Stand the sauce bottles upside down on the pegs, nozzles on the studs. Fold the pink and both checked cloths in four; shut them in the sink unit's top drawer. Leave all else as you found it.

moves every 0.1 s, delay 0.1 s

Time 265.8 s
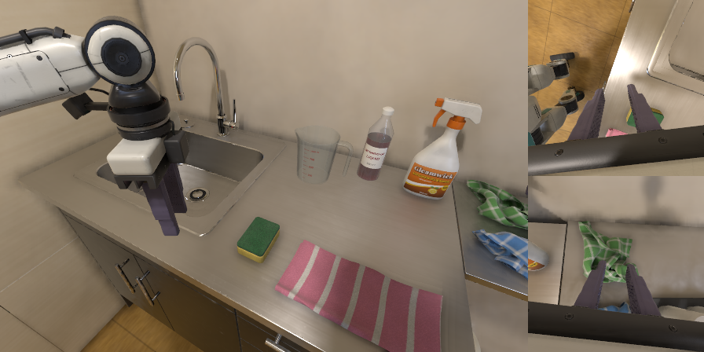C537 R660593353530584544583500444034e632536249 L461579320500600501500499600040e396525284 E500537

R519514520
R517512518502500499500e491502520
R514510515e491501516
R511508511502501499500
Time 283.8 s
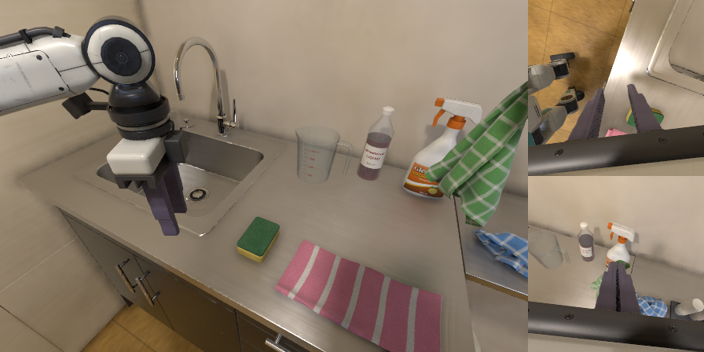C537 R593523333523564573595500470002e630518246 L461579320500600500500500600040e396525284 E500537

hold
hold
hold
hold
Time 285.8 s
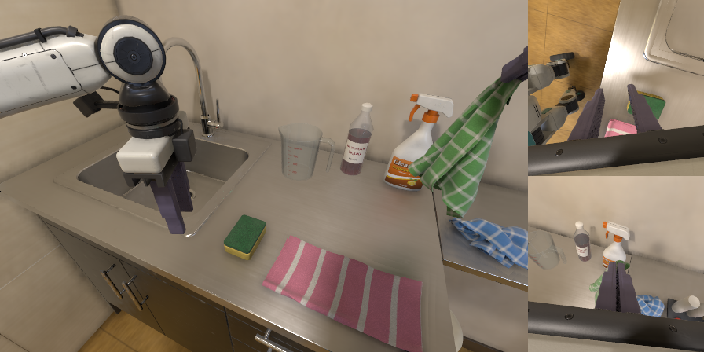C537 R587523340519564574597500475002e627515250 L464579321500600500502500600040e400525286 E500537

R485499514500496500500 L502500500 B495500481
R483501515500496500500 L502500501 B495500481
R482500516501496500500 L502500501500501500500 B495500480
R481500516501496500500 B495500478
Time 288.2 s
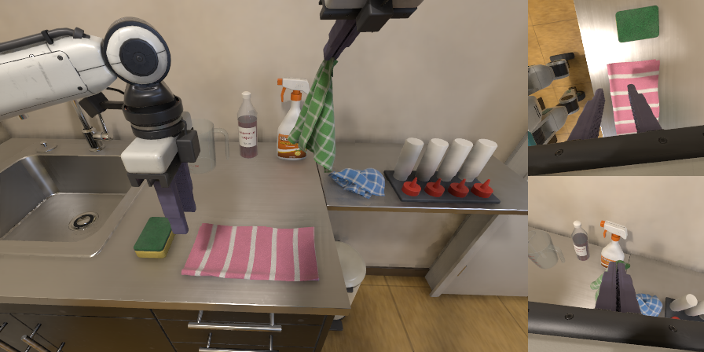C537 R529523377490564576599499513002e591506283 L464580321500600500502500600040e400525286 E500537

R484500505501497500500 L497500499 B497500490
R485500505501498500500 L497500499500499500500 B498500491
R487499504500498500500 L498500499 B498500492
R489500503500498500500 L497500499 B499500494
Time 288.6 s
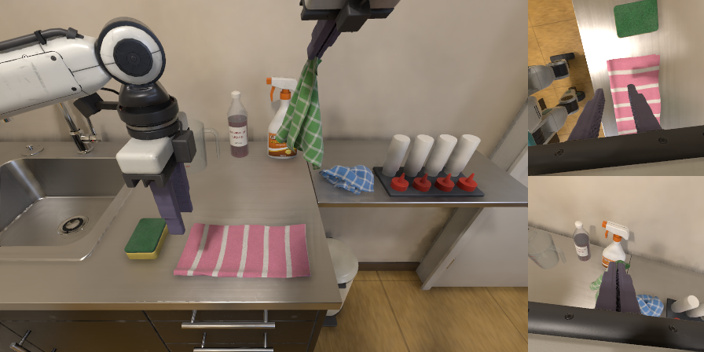C537 R522523379488564576599499517002e586506285 L463580320500600500502500600040e398525285 E500537

R491500501500498500500 L497500499500499500500 B499500496
R493500501 L497500499
R494500501500499500500 L497500499500499500500
R495500501 L497500499
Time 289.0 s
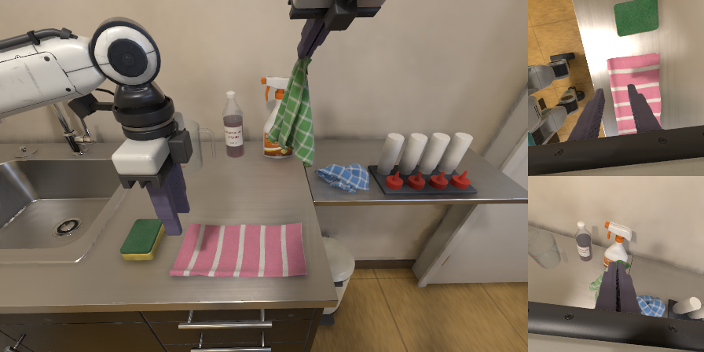C537 R519523380486564575598499519002e584506287 L462580320500600500501500600040e397525284 E500537

hold
hold
hold
hold
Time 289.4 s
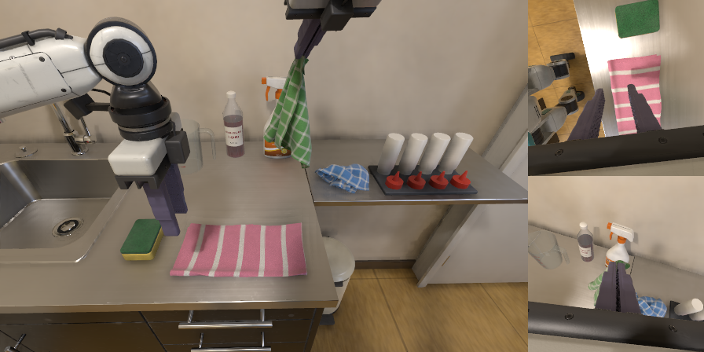C537 R518523380486564575598499519002e583506287 L461580320500600500500500600040e397525284 E500537

hold
hold
hold
hold
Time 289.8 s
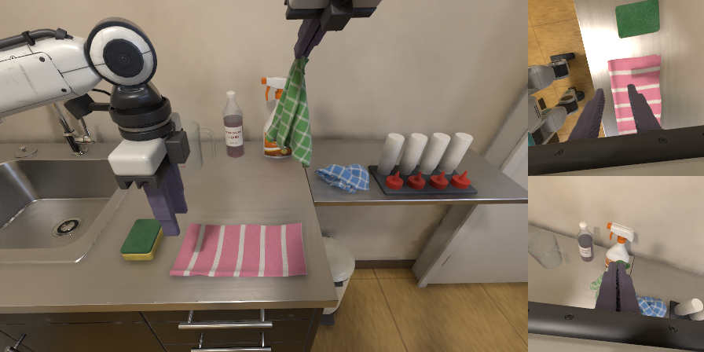C537 R518523380486564575598499519002e583506287 L461580320500600500500500600040e397525284 E500537

hold
hold
hold
hold
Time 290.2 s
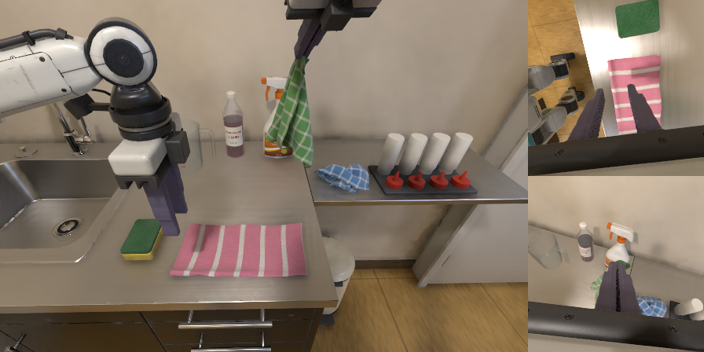C537 R518523380486564575598499519002e583506287 L461580320500600500500500600040e397525284 E500537

hold
hold
hold
hold
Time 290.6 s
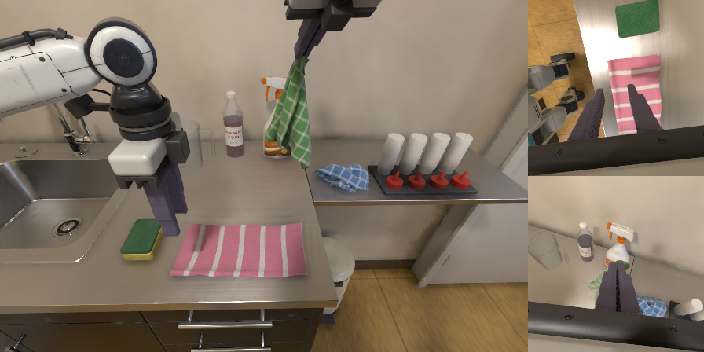C537 R518523380486564575598499519002e583506287 L461580320500600500500500600040e397525284 E500537

hold
hold
hold
hold
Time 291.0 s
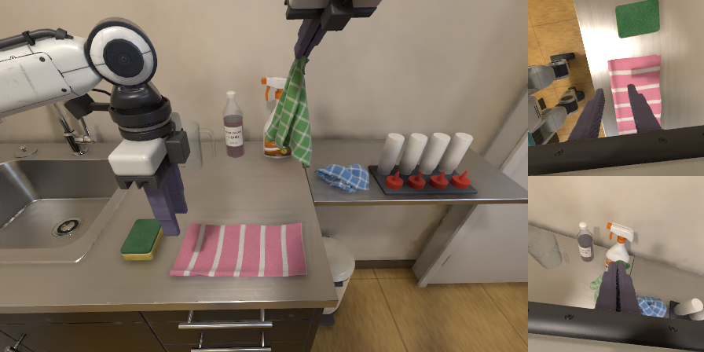C537 R518523380486564575598499519002e583506287 L461580320500600500500500600040e397525284 E500537

hold
hold
hold
hold
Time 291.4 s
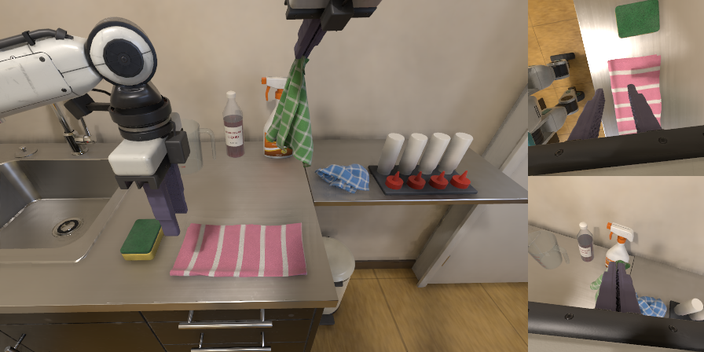C537 R518523380486564575598499519002e583506287 L461580320500600500500500600040e397525284 E500537

hold
hold
hold
hold
hold
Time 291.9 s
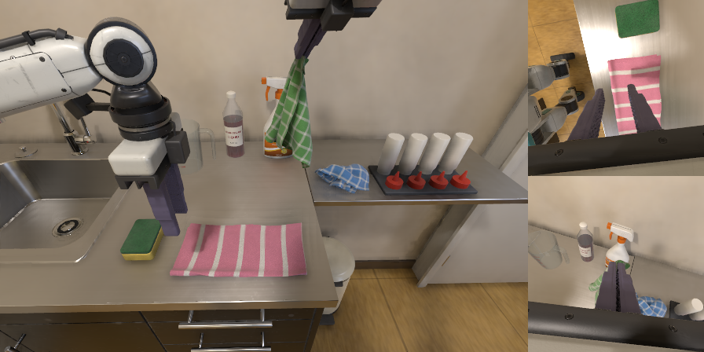C537 R518523380486564575598499519002e583506287 L461580320500600500500500600040e397525284 E500537

hold
hold
hold
hold
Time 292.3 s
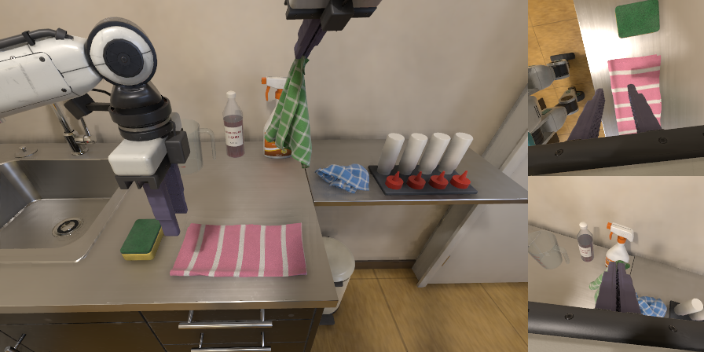C537 R518523380486564575598499519002e583506287 L461580320500600500500500600040e397525284 E500537

hold
hold
hold
hold
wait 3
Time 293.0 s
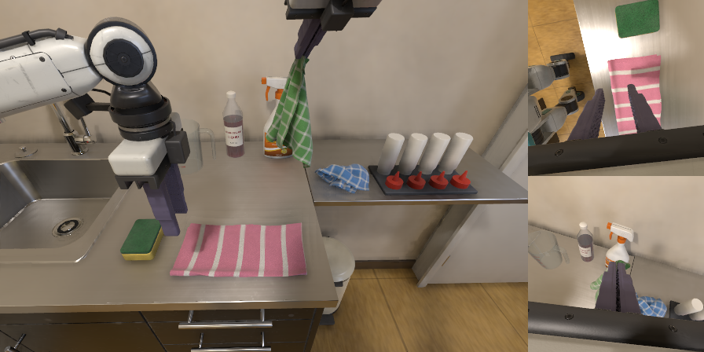C537 R518523380486564575598499519002e583506287 L461580320500600500500500600040e397525284 E500537

hold
L501502497
L502504493500500500497
L504507487501500500500
L506510481
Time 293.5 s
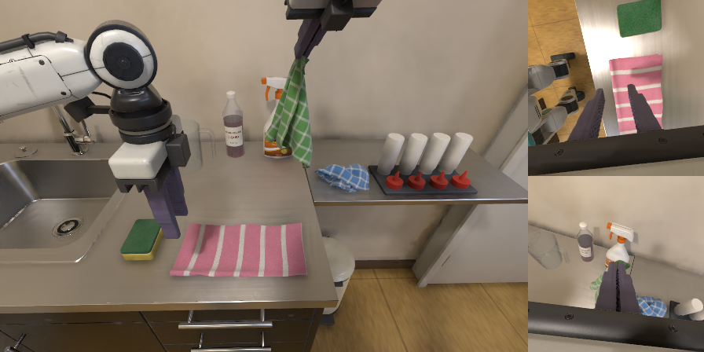C537 R518523380486564575598499519002e583506287 L462581318500600501500499600040e396526284 E500537

L509514475501500500496
L510516470501500500495
L511518467501500500500
L511519466501500500500
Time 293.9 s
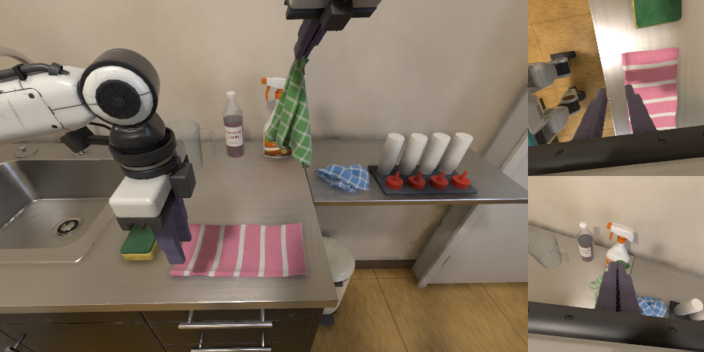C537 R518523380485564575598499520002e583506287 L466587306499600503500497600032e394529283 E500537

L511520468501500499500e501504501
L510520471502500499497
L508522477504500500500
L507524484505500500500
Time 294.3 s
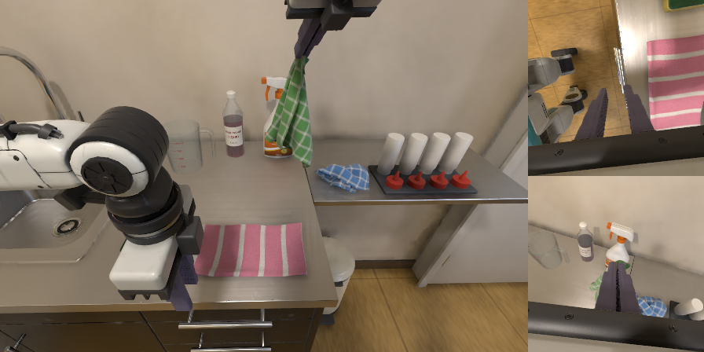C537 R518523380486564575598499519002e583506287 L470596293500600507500493600029e396531284 E500537

L506525492507500500500
L504527497508500500500
L502528501509500500500
L502528503510500499500
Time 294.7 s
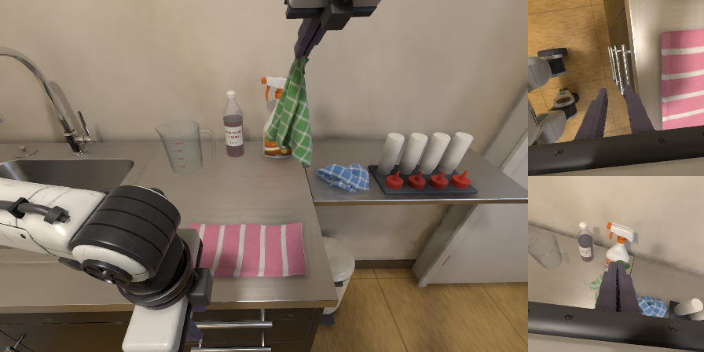C537 R518523380486564575598499519002e583506287 L472608289499598518500482598029e399537287 E500537

L502527503511501499500
L502527503511501500500
L502527504510500500500
L502527505510500500500
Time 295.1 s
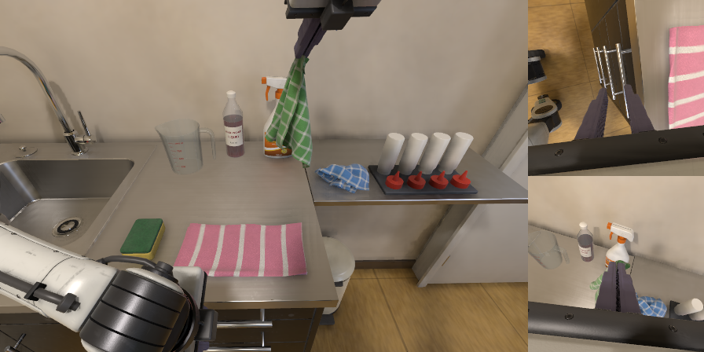C537 R518523380486564575598499519002e583506287 L473620291500594534500466594029e403546289 E500537

L502525506511500500500e513519504
L501523507510500500500
L501520508510500500500
L501517509509500500500
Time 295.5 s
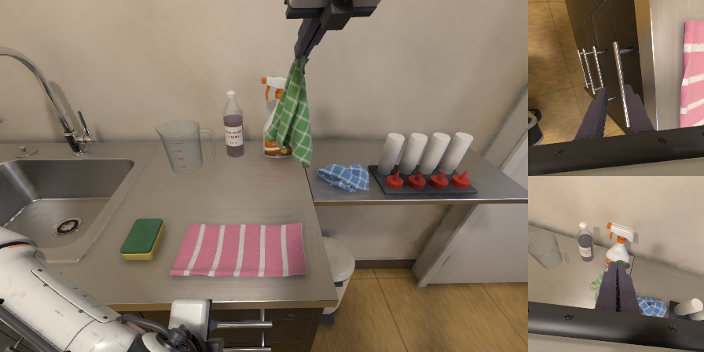C537 R518523380486564575598499519002e583506287 L474632294500587550500450587029e408554290 E500537

L501514511509500500500
L500513512508500500500
L499511510507500500500
L500508508505500500500
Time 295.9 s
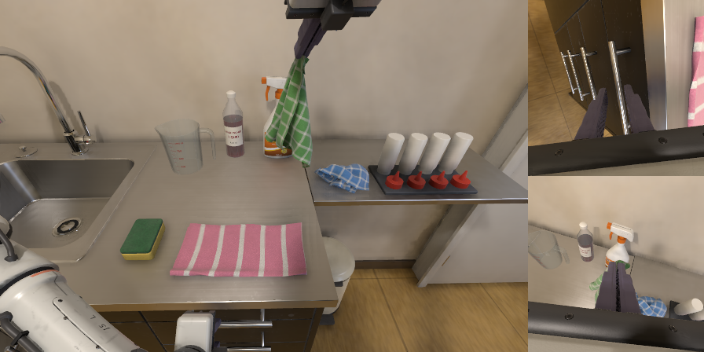C537 R518523380486564575598499519002e583506287 L474638298500581559500441581029e410560289 E500537

L500505506504500500500
L500503503
L500502501
hold
